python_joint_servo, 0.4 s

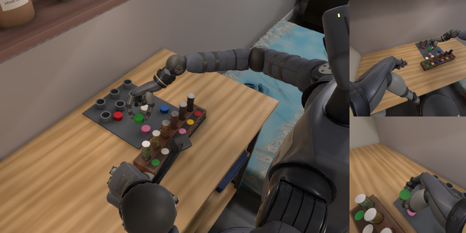R joints 62 38 -69 88 79 -45 32, 603 -61 118, -18 50 -85, 94 34 0, 30, tips 15 24 124, 23 70 125, 6 68 125, -9 40 60, -21 39 54. L joints 2 73 44 133 109 -92 50, 333 285 363, -12 -50 -86, -99 10 8, 96, tips 15 12 123, 21 -106 124, 4 -106 125, -13 -107 122, -28 -104 102. Torso joints 691. Base. Camera 144 569 907, 32 -63 -71, -87 -50 5
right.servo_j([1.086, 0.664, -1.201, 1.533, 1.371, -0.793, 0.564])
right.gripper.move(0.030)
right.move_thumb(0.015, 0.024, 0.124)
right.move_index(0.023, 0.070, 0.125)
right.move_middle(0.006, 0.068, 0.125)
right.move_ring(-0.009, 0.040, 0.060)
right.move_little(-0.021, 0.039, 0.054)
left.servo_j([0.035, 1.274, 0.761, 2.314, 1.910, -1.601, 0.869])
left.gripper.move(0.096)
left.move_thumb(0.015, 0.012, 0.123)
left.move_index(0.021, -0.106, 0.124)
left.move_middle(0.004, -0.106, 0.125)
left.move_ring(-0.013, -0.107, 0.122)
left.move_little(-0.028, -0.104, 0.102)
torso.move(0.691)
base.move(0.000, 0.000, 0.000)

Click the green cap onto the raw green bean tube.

right.servo_j([1.066, 0.638, -1.215, 1.916, 0.831, -0.975, 1.327])
right.gripper.move(0.015)
right.move_thumb(0.016, 0.033, 0.122)
right.move_index(0.023, 0.065, 0.125)
right.move_middle(0.006, 0.063, 0.124)
right.move_ring(-0.009, 0.041, 0.057)
right.move_little(-0.021, 0.040, 0.052)
